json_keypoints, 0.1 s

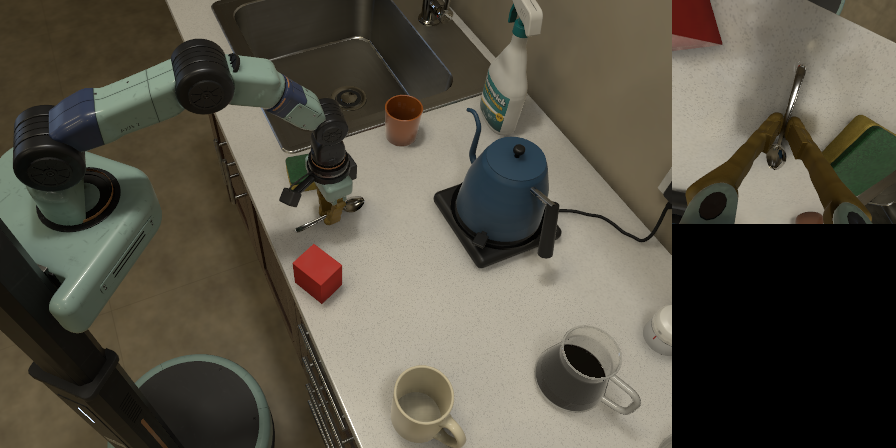R 291 -291 15, 0 0 -100, 65 76 0, 5. Camera -288 -544 865, 54 22 -81, 38 -93 -1
{"arm": {"points": [290.8, -291.1, 134.7, 282.7, -300.5, 14.7, 298.9, -281.6, 14.7]}}

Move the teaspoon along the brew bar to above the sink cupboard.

{"arm": {"points": [291.0, -291.2, 134.5, 284.5, -298.8, 14.5, 297.5, -283.6, 14.5]}}
